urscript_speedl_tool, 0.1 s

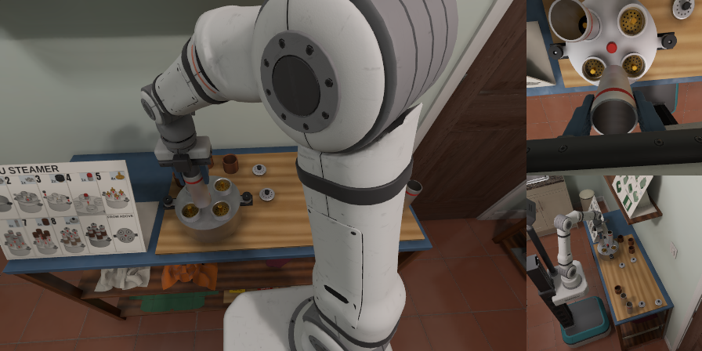R -172 479 391, 1 100 0, 100 -1 6, 48. Base. Camera 753, 0 77 64, 100 0 0

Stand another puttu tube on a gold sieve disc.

speedl(in_tool([0.008, -0.115, 0.077, 0.00, 0.00, 0.00]), a=5)
rq_move(177)
set_base([0.000, 0.000, 0.00])
